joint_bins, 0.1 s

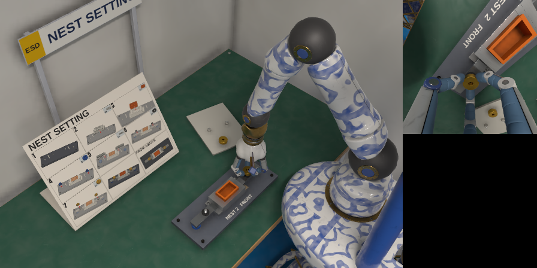R joints -18 30 -9 136 18 14 -18, 373 55 62, 1 0 -100, 98 19 1, 22, tips 0 -18 145, 18 10 146, -16 10 146. Torso joints 583. Base. Camera -119 784 1214, 46 -48 -75, -73 -68 0

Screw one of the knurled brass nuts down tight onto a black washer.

121 129 120 128 144 131 154 14 128 128 128 128 128 128 128 128 128 128 128 128 128
